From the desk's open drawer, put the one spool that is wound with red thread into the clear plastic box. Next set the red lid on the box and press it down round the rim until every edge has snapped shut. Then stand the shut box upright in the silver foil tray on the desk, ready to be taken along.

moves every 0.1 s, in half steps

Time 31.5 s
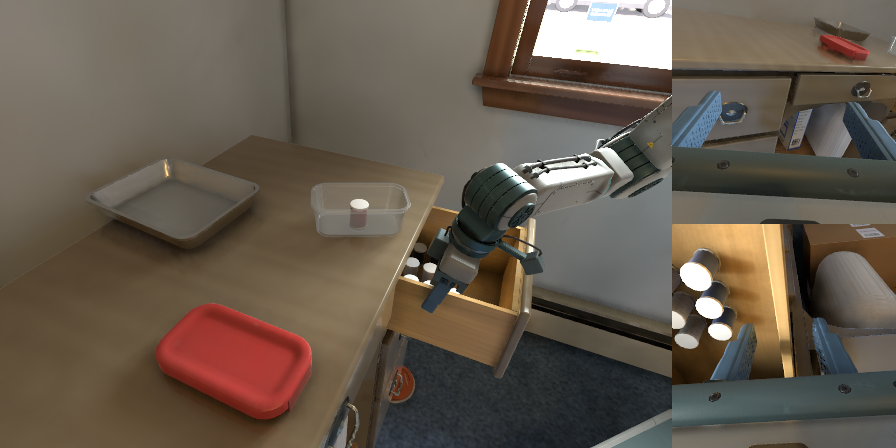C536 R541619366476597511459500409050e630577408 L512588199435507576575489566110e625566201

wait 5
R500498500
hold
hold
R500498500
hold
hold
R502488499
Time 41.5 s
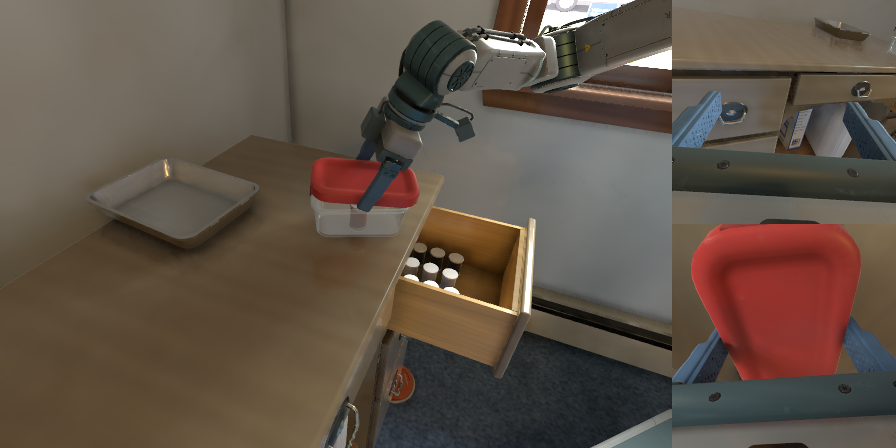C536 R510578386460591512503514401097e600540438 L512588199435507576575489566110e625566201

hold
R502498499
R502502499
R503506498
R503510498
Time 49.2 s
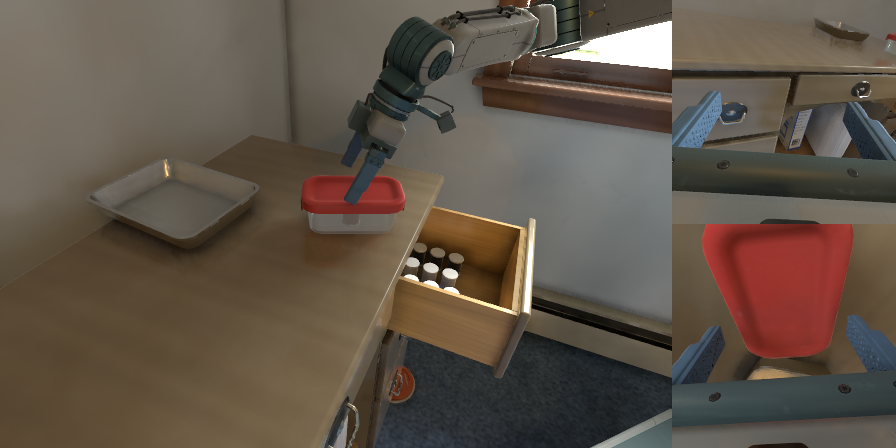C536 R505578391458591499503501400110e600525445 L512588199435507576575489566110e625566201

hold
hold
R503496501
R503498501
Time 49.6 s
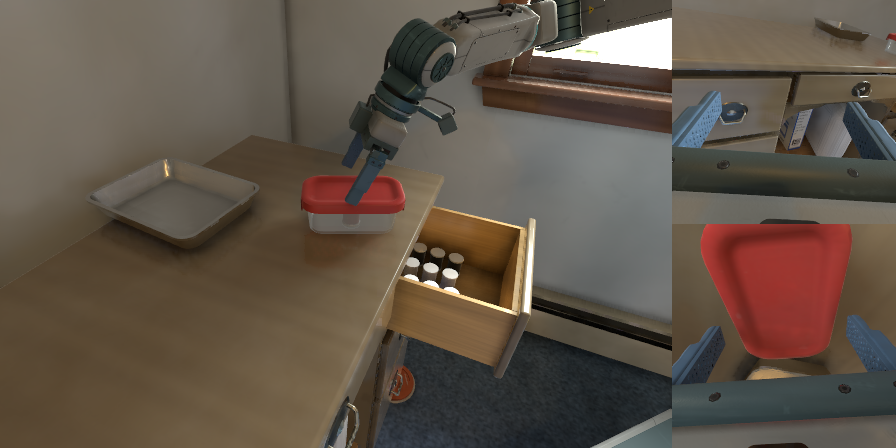C536 R505578391458591499503501400110e600523446 L512588199435507576575489566110e625566201

R502506499
R503520496
R503532496500502500500
R503538498
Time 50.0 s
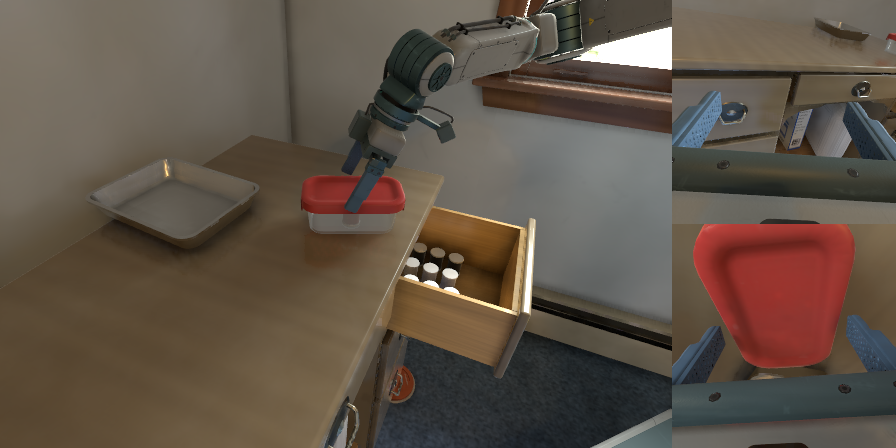C536 R505582390458591499503500400110e601528444 L512588199435507576575489566110e625566201

R502534499
R502526499
R502514499
hold
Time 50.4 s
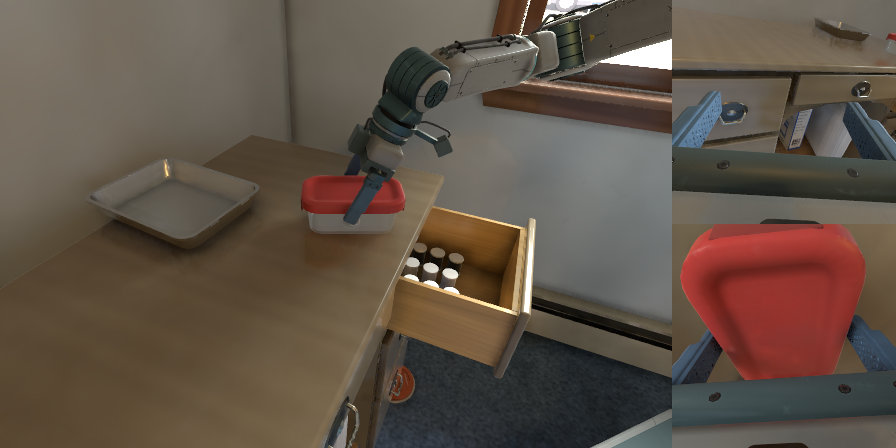C536 R505587390458591499503500400110e603535442 L512588199435507576575489566110e625566201

hold
R503498501500500500460
R503496501500500500460
R503496501500500500460
hold
R503496498500500500460
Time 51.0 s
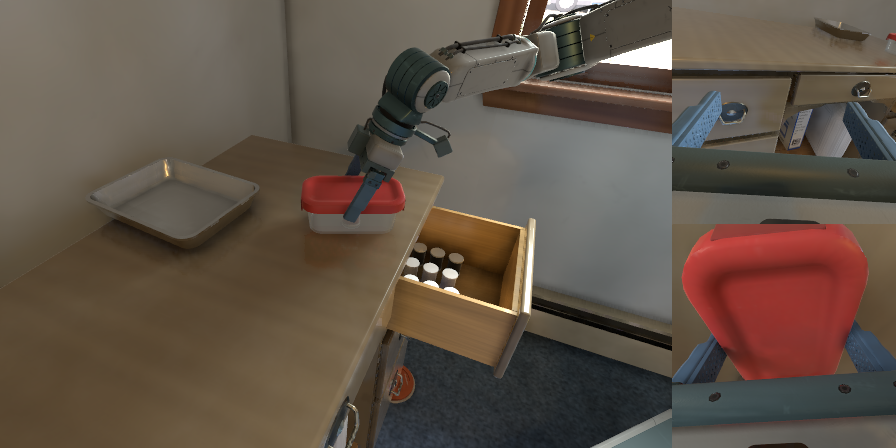C536 R505587390458591499503500400097e603535442 L512588199435507576575489566110e625566201

R503496498498500501490
R503496498498500501490
R502498499500500500490
R502498499
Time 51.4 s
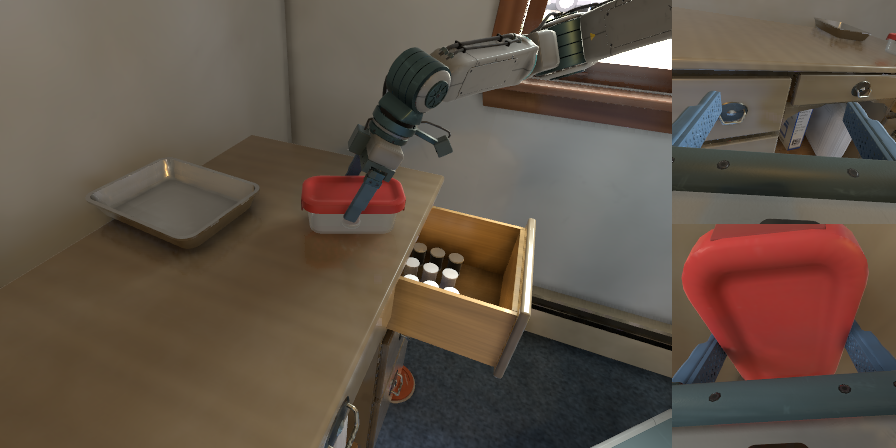C536 R505587390458591499503500400097e603535442 L512588199435507576575489566110e625566201

hold
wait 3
R502490499
R500480500
R488466502500502500500
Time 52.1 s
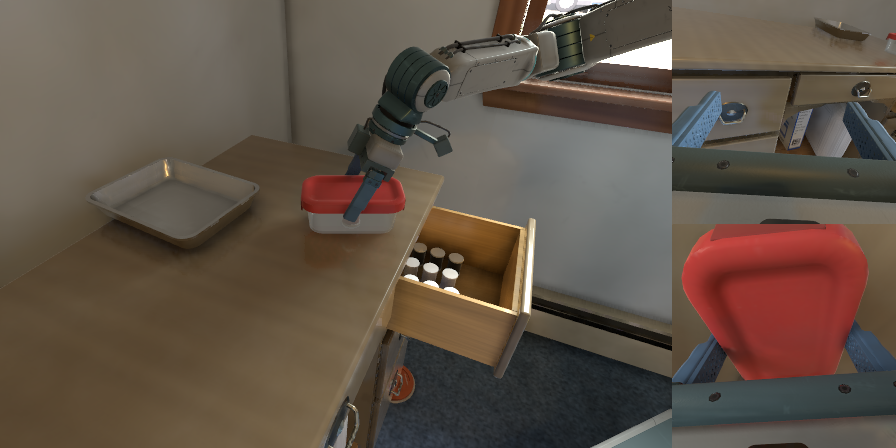C536 R505587390458591499503500400097e603535442 L512588199435507576575489566110e625566201

R474454503500504500500
R448446506501508502500
R428446506501510502500
R407450506501514502500
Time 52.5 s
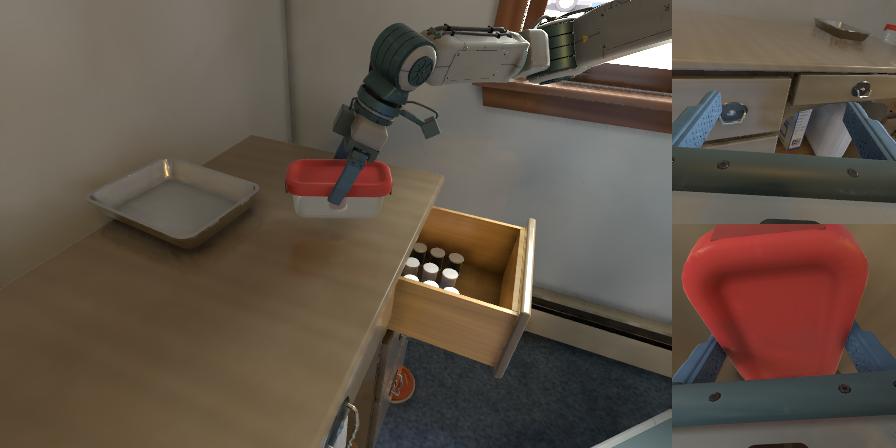C536 R497579391458591501499500400097e597538438 L512588199435507576575489566110e625566201

R397456505500514500500
R390462504500516500500
R387468503501516502500
R384474505501516502500
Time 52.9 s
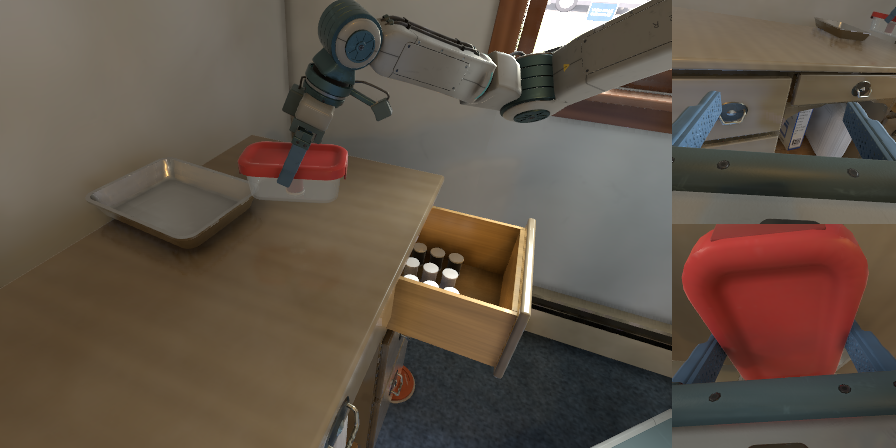C536 R478573393459591504490500400097e583549421 L512588199435507575575489566110e625566201

R382480506501516502500
R380486507501516502500
R381494509501516502500
R380498510501518502500
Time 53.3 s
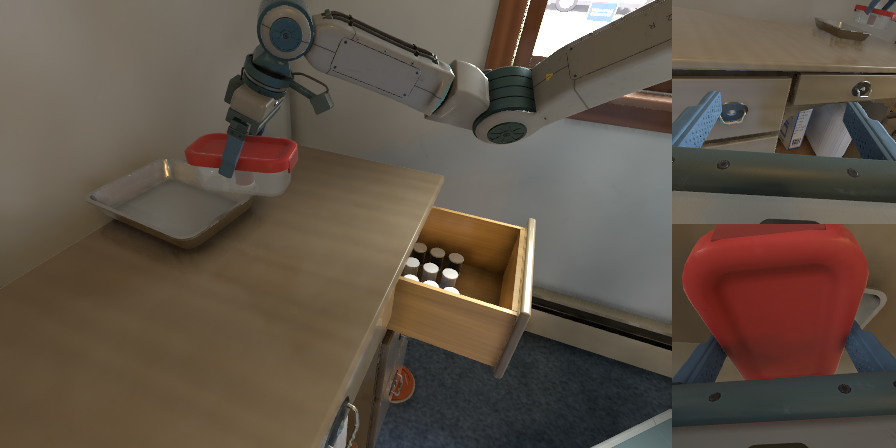C536 R458571395460591507481500402097e565549402 L512588199435507575575489566110e626566201

R382502511502516503500
R390502509502516503500
R406504509504512503500
R430502507503510501500
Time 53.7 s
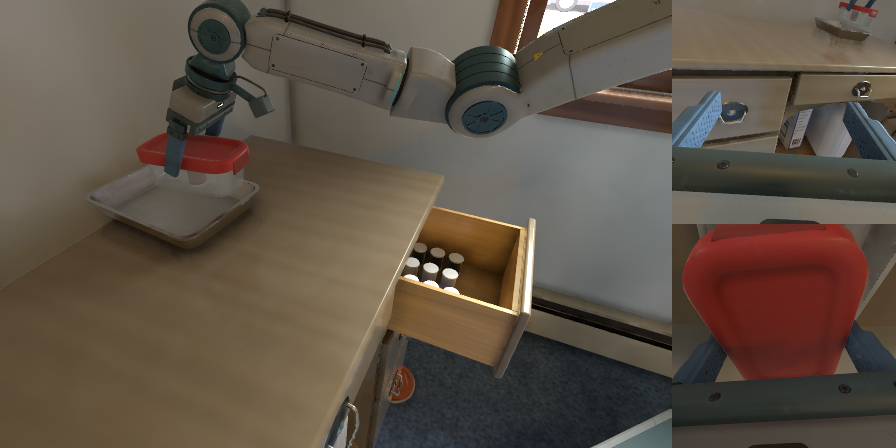C536 R438572397460591511472500404097e549538386 L512588199435507575575489566110e626566201

R455500505501508502500
R478498501
R492496502501502502500
hold
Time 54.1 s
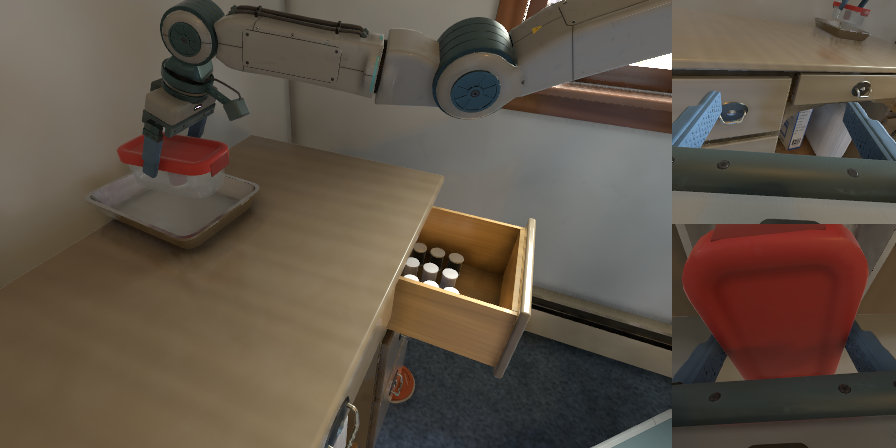C536 R431573397460591513469500405097e544530381 L512588199435507576575489566110e626567201

hold
hold
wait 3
R506494499
hold
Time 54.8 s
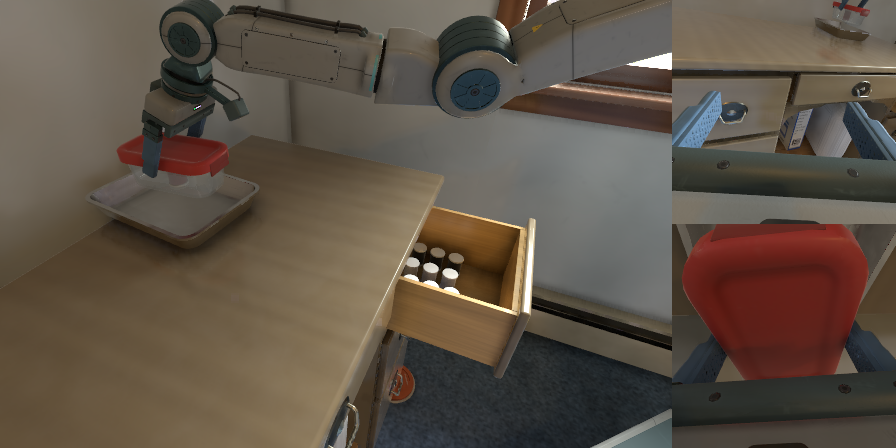C536 R431573397460591513469500405097e544530381 L512588199435507576575489566110e626566201

R504494500
hold
hold
R504494500
R504498500
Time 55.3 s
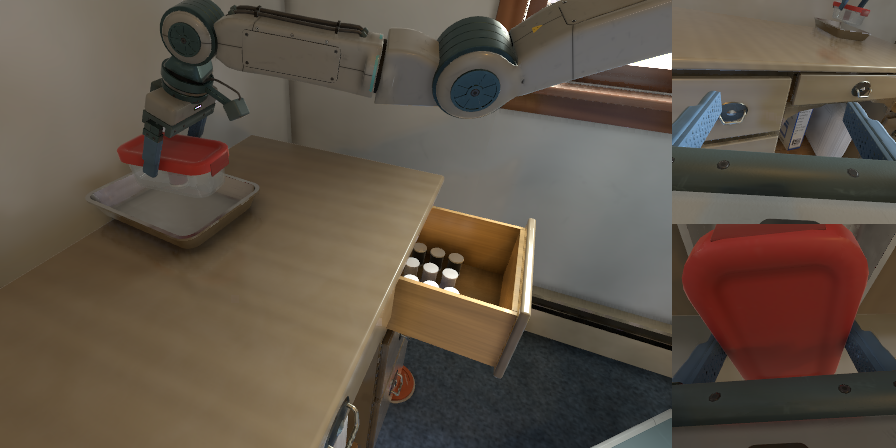C536 R431573398460591513469500405097e544530381 L512588199435507576575489566110e626566201

R504506500
R503520501
R502534499
R502544499
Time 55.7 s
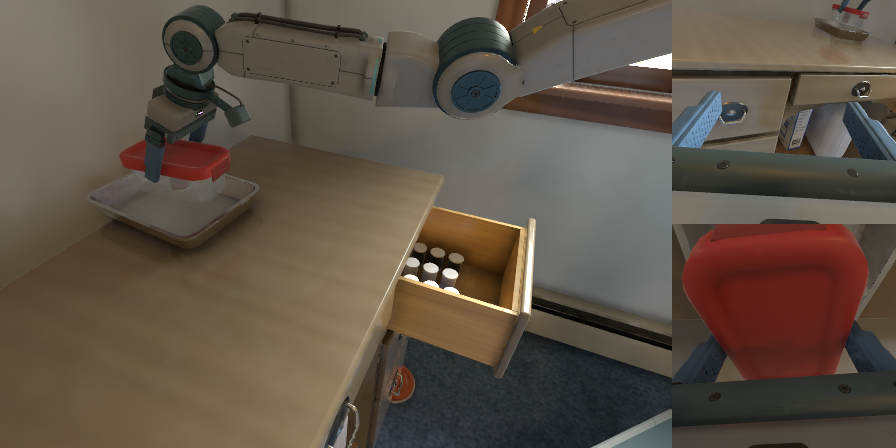C536 R431575398460591513469500405097e544530380 L512588199435507576575489566110e626566201

R503546498
R503542498
R504532500
R504522500
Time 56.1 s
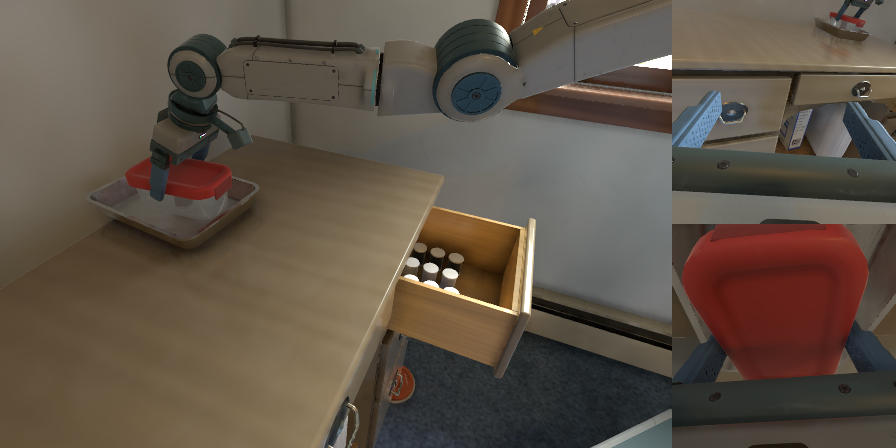C536 R431584398460591513469500405097e543530379 L512588199435507576575489566110e626566201

R504512500
R505506497500500500513
hold
R503500498
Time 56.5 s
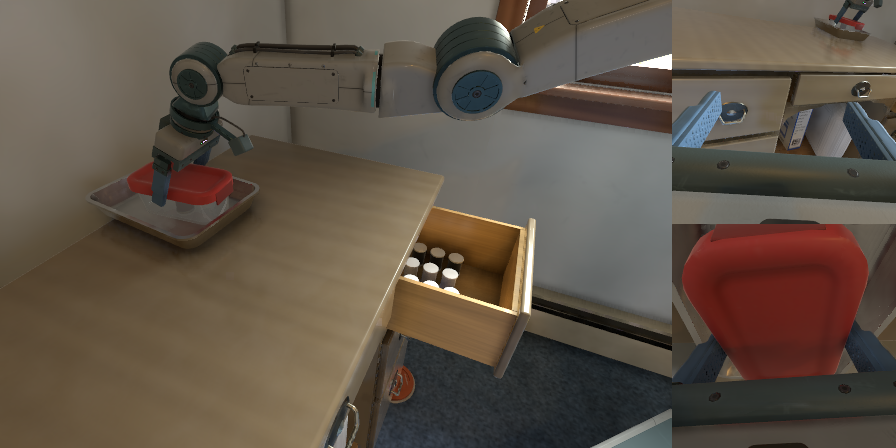C536 R431586398460591513469500405097e543530379 L512588199435507576575489566110e626566201

hold
R503496501
hold
hold
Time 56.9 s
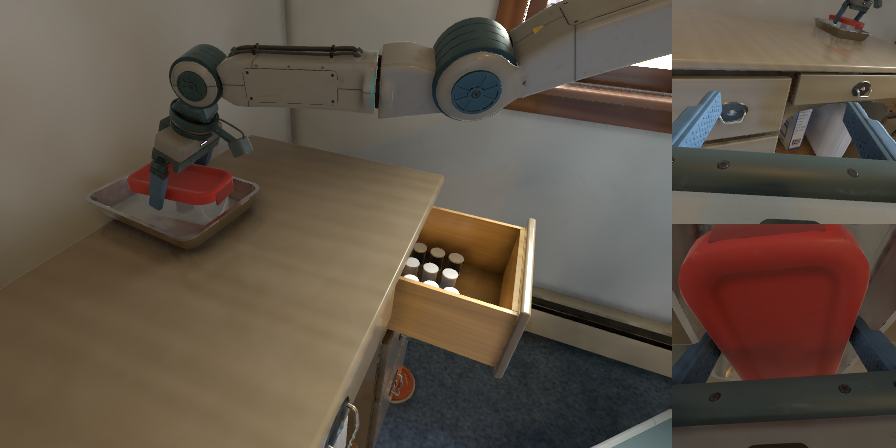C536 R431587398460591513469500405110e543530378 L512588199435507576575489566110e626566201

hold
hold
R506488499
R508480498
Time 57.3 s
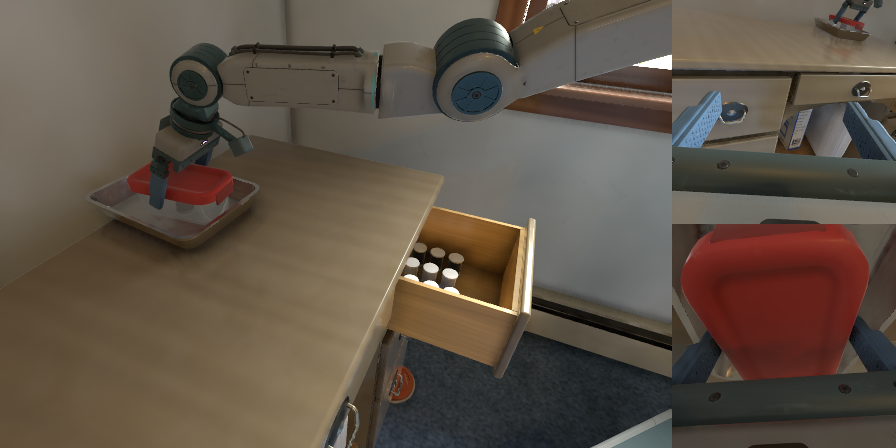C536 R431586398460591513469500405110e543530379 L512588199435507576575489566110e626566201

R510464497
R512452498
R518438495
R527432494
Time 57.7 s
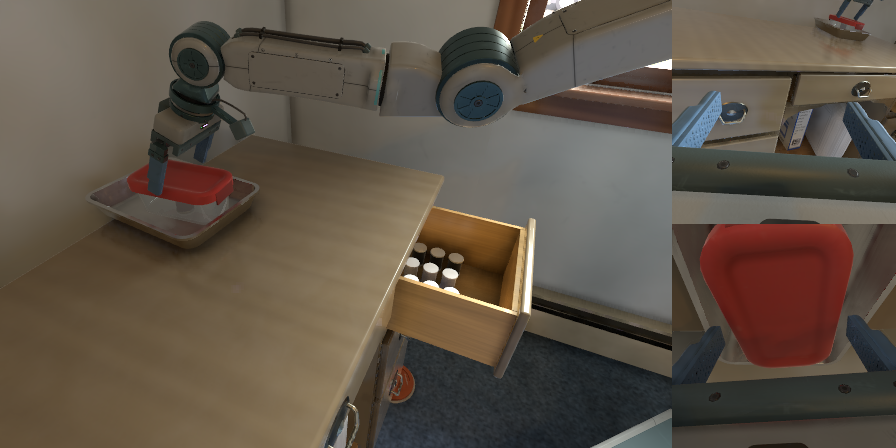C536 R433578397460591513469500405110e545533381 L512588199435507576575489565110e626566201

R541434491
R558436488
R579444486
R591450483
